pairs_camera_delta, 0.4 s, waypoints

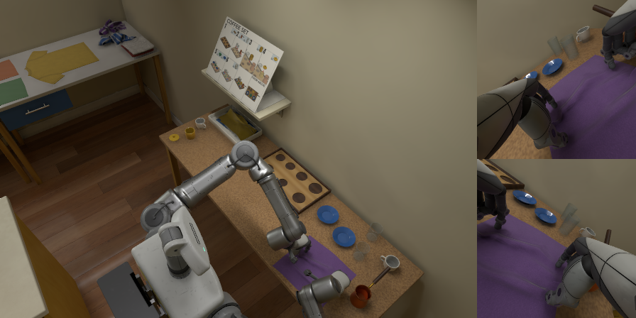R 365 504 1348, -3 64 77, 80 -45 40, 35, tips 13 16 134, 16 86 135, 7 47 80, -11 44 71. L 259 403 1442, 5 72 70, -82 43 -38, 36, tips 13 -15 134, 16 -87 136, 7 -47 80, -11 -43 71. Base. Camera 1360, -1 -68 -74

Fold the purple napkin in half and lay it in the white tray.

R: position x=-1 y=+2 z=+3 grip=-1 thumb thumb_x=+0 thumb_y=+0 thumb_z=+0 index index_x=+0 index_y=+0 index_z=+0 middle middle_x=+0 middle_y=+0 middle_z=+0 ring ring_x=+0 ring_y=+0 ring_z=+0 | L: position x=+0 y=+4 z=+3 rotation rx=+0.0 ry=+0.1 rz=-0.1 grip=-1 thumb thumb_x=+1 thumb_y=+0 thumb_z=+1 index index_x=-1 index_y=+0 index_z=+0 middle middle_x=+0 middle_y=+0 middle_z=+0 ring ring_x=+0 ring_y=+0 ring_z=+0 | base forward=+0 left=+0 turn_left=+0.0
